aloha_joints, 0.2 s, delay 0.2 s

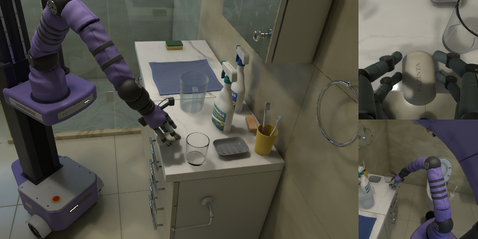R joints 13 36 9 101 50 32 -6, 656 56 191, 39 44 -81, 75 -66 0, 45, tips 18 -31 147, 18 30 147, -18 34 147, -18 -34 147. Torso joints 481. Camera 1142 -719 937, -41 69 -60, 83 55 6
[0.221, 0.622, 0.150, 1.759, 0.878, 0.556, -0.101, 0.36, 0.018, -0.031, 0.147, 0.018, 0.030, 0.147, -0.018, 0.034, 0.147, -0.018, -0.034, 0.147, 0.481]

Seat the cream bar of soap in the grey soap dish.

[0.185, 0.560, 0.108, 1.736, 0.826, 0.617, -0.003, 0.36, 0.018, -0.031, 0.147, 0.018, 0.031, 0.147, -0.018, 0.024, 0.145, -0.018, -0.026, 0.146, 0.481]
